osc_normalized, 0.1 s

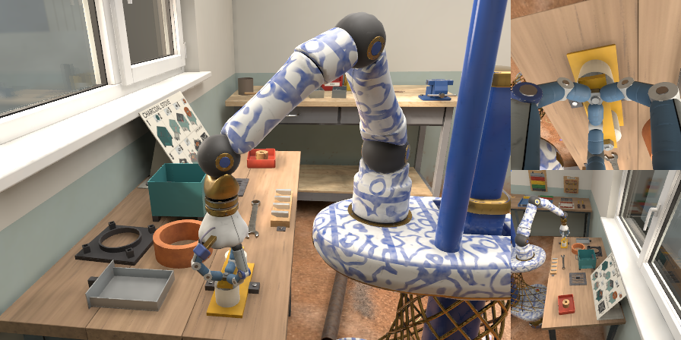R 400 322 61, 0 0 -100, 75 -66 0, 13, tips 0 -15 132, 13 7 132, -12 7 133. Base. Camera 251 930 523, 13 -92 -36, -99 -13 -2

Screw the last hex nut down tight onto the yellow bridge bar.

[0.000, 0.000, 0.000, 0.000, 0.000, 0.000, 0.83, 0.000, -0.009, 0.003, 0.013, 0.003, 0.006, -0.013, 0.009, 0.006, 0.000, 0.000, 0.000]
